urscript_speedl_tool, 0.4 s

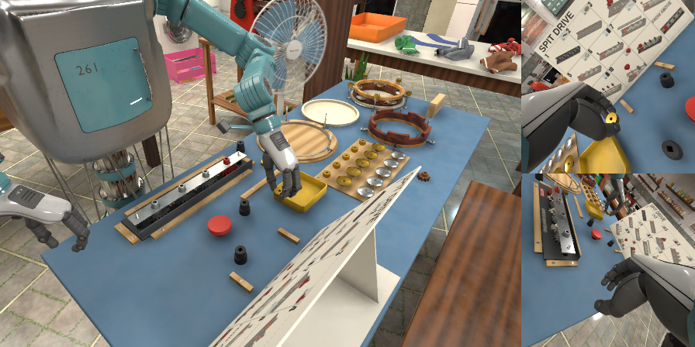R -355 458 388, 0 100 0, 100 0 0, 30, tips 15 24 124, 24 69 125, 6 69 125. L 48 466 554, 0 100 0, -67 0 74, 18, tips 16 -32 124, 24 -64 125, 6 -64 125. Base. Camera 560, 1 60 80, 100 -1 0

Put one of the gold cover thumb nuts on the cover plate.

speedl(in_tool([0.000, 0.000, 0.000, 0.00, 0.00, 0.00]), a=5) # right
rq_move(176) # right
set_thumb([0.000, 0.000, 0.000]) # right
set_index([0.000, 0.000, 0.000]) # right
set_middle([0.000, 0.000, 0.000]) # right
speedl(in_tool([0.190, 0.132, -0.016, 0.01, 0.00, 0.20]), a=5) # left
rq_move(247) # left
set_thumb([0.000, 0.000, 0.000]) # left
set_index([0.000, 0.000, 0.000]) # left
set_middle([0.000, 0.000, 0.000]) # left
set_base([0.000, 0.000, 0.000])
